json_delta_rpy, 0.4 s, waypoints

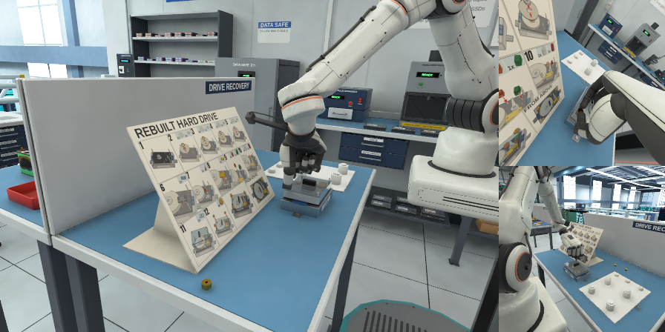R 483 307 62, 7 -5 -100, 16 -99 6, 2, tips 23 49 155, 26 80 157, 9 64 89, -14 61 79, -31 59 72. Base. Camera 218 1053 369, 45 -84 -31, -88 -48 4

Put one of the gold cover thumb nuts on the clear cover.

{"arm": {"position": {"x": -0.4, "y": 2.8, "z": -2.1}, "rotation": {"roll": -0.1, "pitch": 0.4, "yaw": -48.7}, "grip": 0.00, "thumb": {"thumb_x": 2.4, "thumb_y": 12.1, "thumb_z": -5.4}, "index": {"index_x": 2.1, "index_y": -10.6, "index_z": -6.0}, "middle": {"middle_x": 0.0, "middle_y": -0.3, "middle_z": 0.5}, "ring": {"ring_x": -0.5, "ring_y": 0.1, "ring_z": -0.1}, "little": {"little_x": 0.6, "little_y": -0.2, "little_z": 0.5}}, "base": {"forward": 0.1, "left": 0.6, "turn_left": 0.0}}
